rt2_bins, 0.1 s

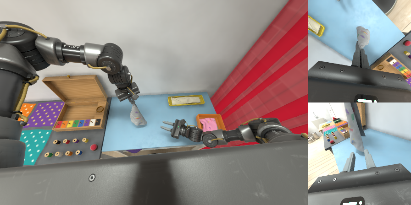R 370 -92 157, 46 84 -28, 88 -48 0, 28. L 465 93 327, 0 -9 -100, -40 91 -8, 2. Base. Head -5 57. Camera 120 -6 835, 54 -5 -84, -9 -100 0

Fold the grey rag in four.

0 128 128 128 128 128 128 189 126 128 132 128 128 128 255 128 128 128 128 128
